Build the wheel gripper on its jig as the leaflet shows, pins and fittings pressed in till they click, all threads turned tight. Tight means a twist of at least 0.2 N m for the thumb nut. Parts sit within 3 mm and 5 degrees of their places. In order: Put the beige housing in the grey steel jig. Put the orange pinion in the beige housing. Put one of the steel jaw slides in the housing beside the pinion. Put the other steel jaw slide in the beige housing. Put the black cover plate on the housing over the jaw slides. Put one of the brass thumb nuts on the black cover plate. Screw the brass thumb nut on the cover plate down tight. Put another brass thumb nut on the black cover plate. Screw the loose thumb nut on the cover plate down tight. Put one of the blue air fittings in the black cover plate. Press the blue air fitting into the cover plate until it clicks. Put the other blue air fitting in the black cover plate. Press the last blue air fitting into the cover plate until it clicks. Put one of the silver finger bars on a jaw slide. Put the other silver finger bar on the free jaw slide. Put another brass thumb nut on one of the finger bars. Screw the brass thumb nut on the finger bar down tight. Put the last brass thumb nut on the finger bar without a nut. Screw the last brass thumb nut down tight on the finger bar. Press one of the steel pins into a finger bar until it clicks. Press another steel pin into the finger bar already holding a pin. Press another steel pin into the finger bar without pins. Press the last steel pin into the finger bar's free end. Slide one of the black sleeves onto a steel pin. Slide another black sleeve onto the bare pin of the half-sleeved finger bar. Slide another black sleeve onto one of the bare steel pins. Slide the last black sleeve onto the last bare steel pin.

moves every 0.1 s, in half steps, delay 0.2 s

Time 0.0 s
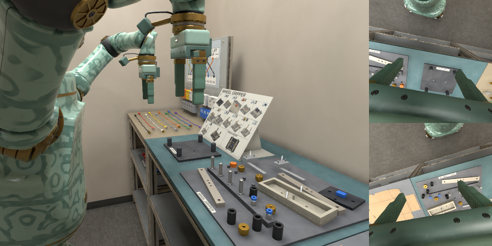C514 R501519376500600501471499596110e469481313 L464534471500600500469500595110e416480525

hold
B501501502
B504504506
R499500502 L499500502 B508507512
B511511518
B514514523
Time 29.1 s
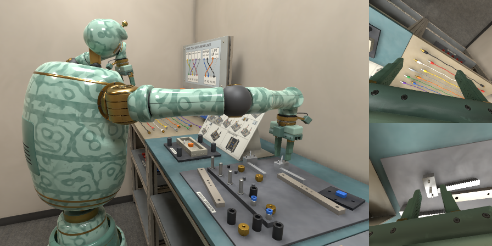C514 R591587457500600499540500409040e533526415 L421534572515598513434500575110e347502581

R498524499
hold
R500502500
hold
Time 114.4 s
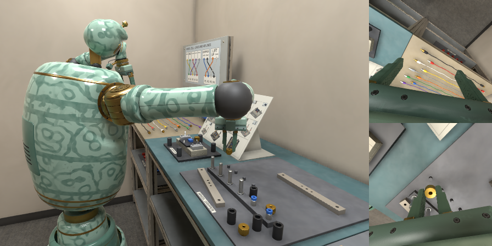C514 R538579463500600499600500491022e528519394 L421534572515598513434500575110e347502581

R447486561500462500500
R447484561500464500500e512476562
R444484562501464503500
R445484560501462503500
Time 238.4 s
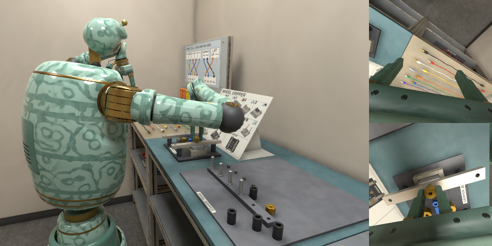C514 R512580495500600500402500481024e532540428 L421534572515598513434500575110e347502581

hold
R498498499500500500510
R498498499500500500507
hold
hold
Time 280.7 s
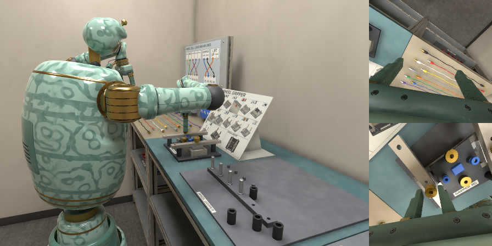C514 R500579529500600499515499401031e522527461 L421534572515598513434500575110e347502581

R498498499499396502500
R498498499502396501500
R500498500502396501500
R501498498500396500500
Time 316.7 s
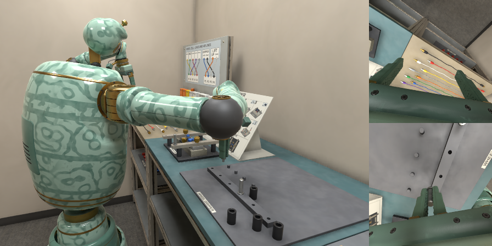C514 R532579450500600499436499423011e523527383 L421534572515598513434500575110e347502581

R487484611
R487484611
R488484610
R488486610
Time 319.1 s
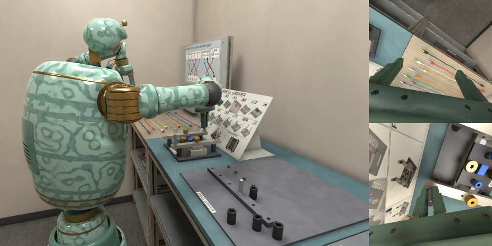C514 R524579537499600500436499423011e520526465 L421534572515598513434500575110e347502581

R499508497
R499510497
R500496500
hold
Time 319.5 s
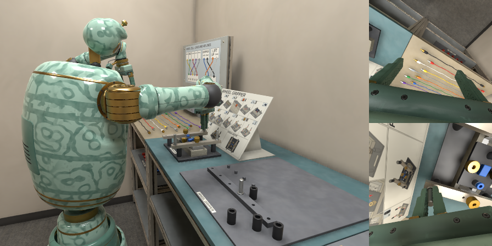C514 R524580537500600500436500423011e520527465 L421534572515598513434500575110e347502581

hold
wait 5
R498500499
hold
R500502500
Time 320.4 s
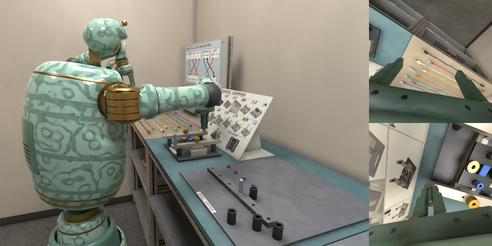C514 R524579537500600500436499423011e520527465 L421534572515598513434500575110e347502581

R500504500
R500506500
R500508500
hold
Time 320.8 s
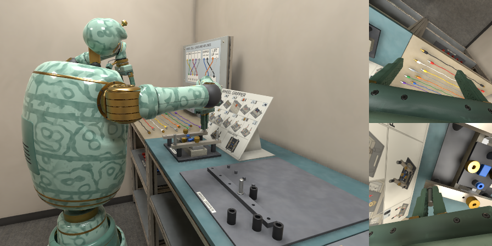C514 R524580537499600500436499423011e520527465 L421534572515598513434500575110e347502581

R500506500
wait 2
R500510500
R500516500
R500518500
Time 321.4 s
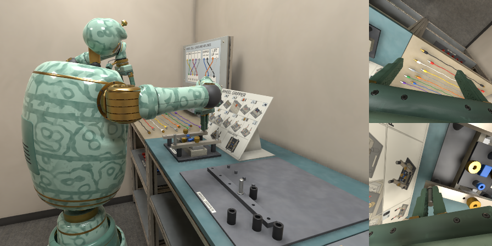C514 R524581537500600500436499423011e520527465 L421534572515598513434500575110e347502581

R500520500498500499500
R500518500
hold
hold
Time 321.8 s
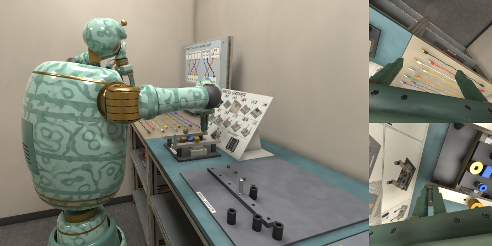C514 R524582537500600499436499423011e520528465 L421534572515598513434500575110e347502581

R500506500
R500500500
R497496501
R497494503
hold
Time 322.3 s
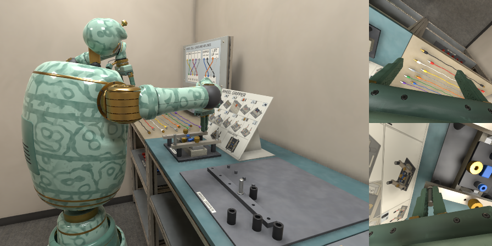C514 R524582537500600499436499423011e520528465 L421534572515598513434500575110e347502581

R498494499
hold
hold
R498496499500500500511
hold
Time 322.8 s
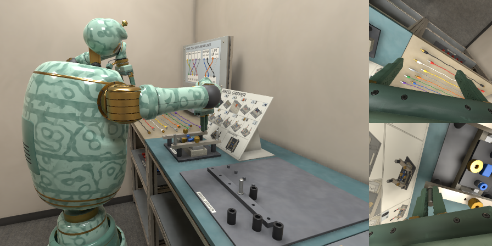C514 R524582537500600499436499423011e520528466 L421534572515598513434500575110e347502581

hold
hold
R501496498
R501478498
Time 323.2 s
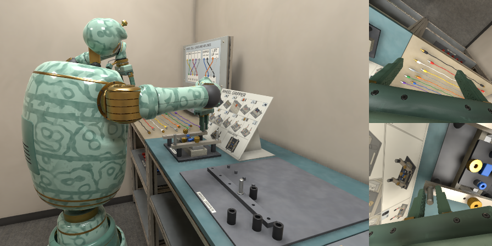C514 R524581537500600499436499423022e520527466 L421534572515598513434500575110e347502581

R499456496
R500438487
R503430472
R508446442
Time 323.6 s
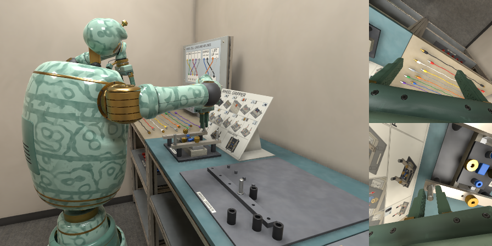C514 R524575537500600499436499423022e520522465 L421534572515598513434500575110e347502581

R512470411
R513492395
R514502391
R514508391
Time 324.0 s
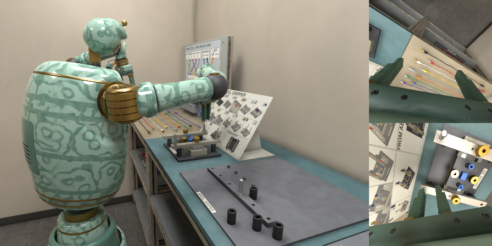C514 R526565523500600500436500423022e528518449 L421534572515598513434500575110e347502581

R514510391
R514510391
R514508391
R514508391
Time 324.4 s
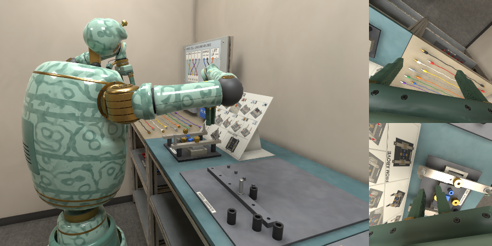C514 R529566500500600500436500423022e533520426 L421534572515598513434500575110e347502581

R511508392499500502503
R511508392
R514508391
R514508391
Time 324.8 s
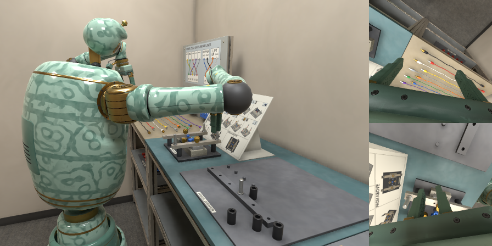C514 R531568477500600501436501423025e531522402 L421534572515598513434500575110e347502581

R514508391
R514508391
R514508391
R513508393
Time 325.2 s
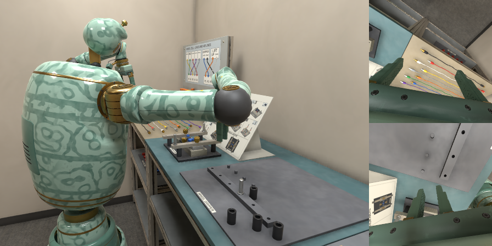C514 R535569454500600501436500423025e521525381 L421534572515598513434500575110e347502581

R513508393
R514508391
R513508393
R514510397
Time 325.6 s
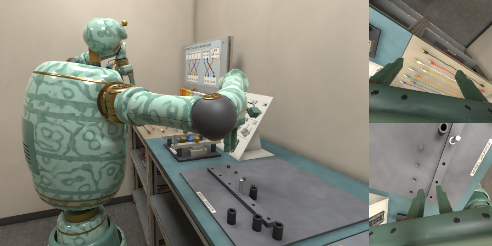C514 R538571428500600500436500423025e507527364 L421534572515598513434500575110e347502581

R513514406
R508524435e460508475
R504532468e479512487
R502524488
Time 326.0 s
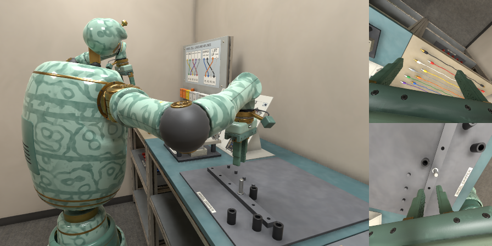C514 R540573410500600500436500423025e495529354 L421534572515598513434500575110e347502581

hold
hold
hold
R500514500
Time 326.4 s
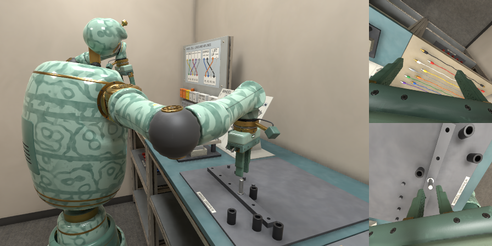C514 R540577408500600499436499423025e493530354 L421534572515598513434500575110e347502581

R500530500
R500536500
R500536500
R500534500
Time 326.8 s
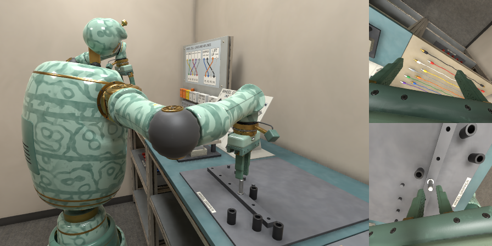C514 R540582408500600499436499423025e493530354 L421534572515598513434500575110e347502581

R500532500
R498530499
R498526499
R498514499
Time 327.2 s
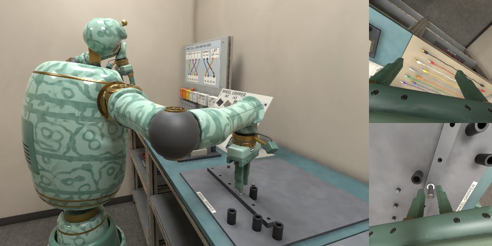C514 R540589408500600499436499423025e493531354 L421534572515598513434500575110e347502581

R500504500
hold
R500500500500500500475
hold
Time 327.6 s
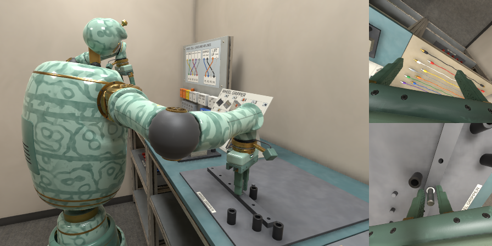C514 R540592408500600499436499423025e493531354 L421534572515598513434500575110e347502581

hold
hold
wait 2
R498476499
R496452507
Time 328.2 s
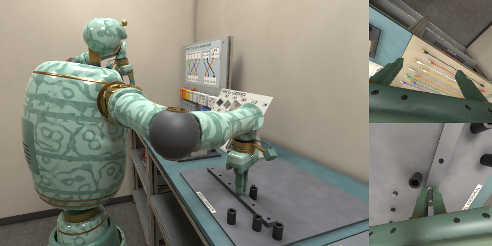C514 R540592408500600499436499423011e494531354 L421534572515598513434500575110e347502581

R483446528
R470450553
R457462575e541502524
R449474589
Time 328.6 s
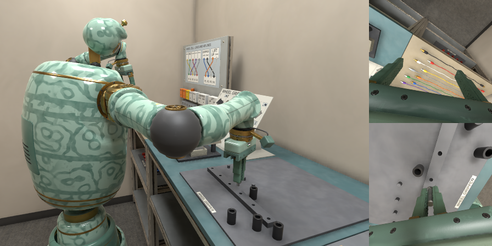C514 R537582414500600499436500423011e496529355 L421534572515598513434500575110e347502581

R445480594
R444482596
R444482596
R444482597
